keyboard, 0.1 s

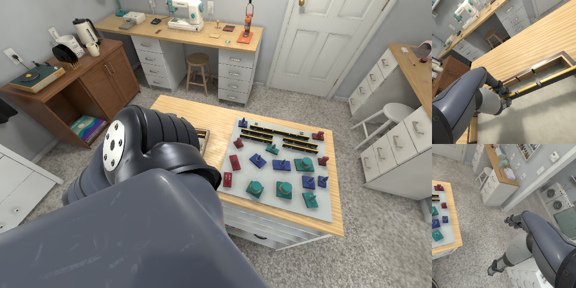R 447 238 37, 0 100 0, 88 0 47, 96, tips 15 -12 123, 21 106 124, 4 106 125, -13 107 122, -28 104 102. L -202 650 550, 3 100 2, -6 3 -100, 1, tips 15 -37 124, 24 -51 126, 6 -54 124, -10 -42 59, -22 -40 54. Base. Head 62 54. Camera 1574, 0 81 58, 100 0 0

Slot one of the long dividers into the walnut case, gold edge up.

L> a1 f1 x1
